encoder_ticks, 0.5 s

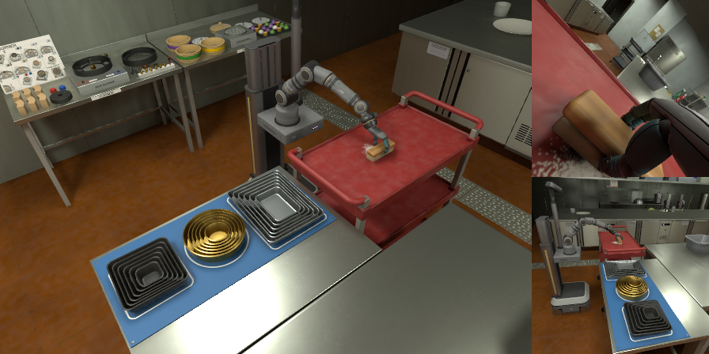R joints -5 34 8 80 -33 23 37, 661 96 894, 18 0 -98, 98 -2 18, 41, tips 12 14 104, 17 67 105, 3 68 105. Torso joints 433. Base. Camera 1547 -1127 1990, -63 41 -66, 57 82 -5
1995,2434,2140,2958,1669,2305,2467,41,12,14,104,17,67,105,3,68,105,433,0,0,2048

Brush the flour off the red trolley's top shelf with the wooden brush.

1899,2231,2041,3257,1590,2221,2608,26,15,50,92,17,41,98,4,55,102,433,0,0,2048
